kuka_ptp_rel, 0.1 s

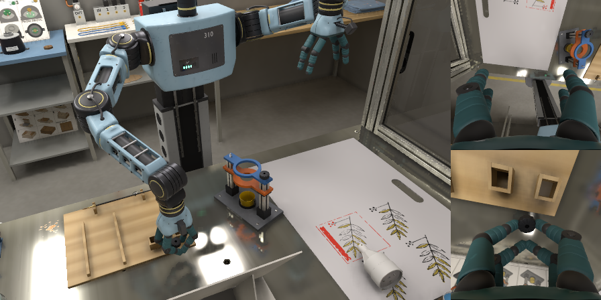R joints 73 40 -86 61 -98 77 107, 577 -310 53, 0 0 -100, -7 100 0, 20, tips 19 -17 130, 19 20 131, -19 5 126, -19 -5 126. L joints 110 42 -79 86 -76 115 -42, 481 215 406, 0 0 -100, 0 -100 0, 112, tips 19 66 131, 19 -66 131, -19 -66 131, -19 66 131. Torso joints 722. Base. Camera 1202 -488 794, -73 38 -57, 49 87 -4

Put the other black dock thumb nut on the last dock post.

R: PTP_REL {A1 0.84, A2 0.61, A3 0.15, A4 2.08, A5 0.43, A6 1.29, A7 -6.12}
R: GRIP(5.4)
